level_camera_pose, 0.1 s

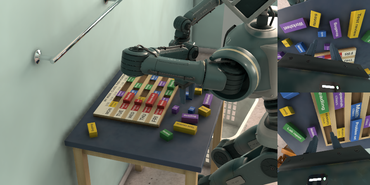R 166 911 1694, 0 100 0, -94 0 34, 42. L 165 911 1424, 0 100 0, -70 0 -71, 42. Base. Camera 983, -2 52 85, 100 3 0
R542728673500600500406500534042 L541728606500600500430500429042 B500500500

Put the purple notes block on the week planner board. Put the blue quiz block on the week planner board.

R549730670501600499406501534042 L545730605501600500445500416042
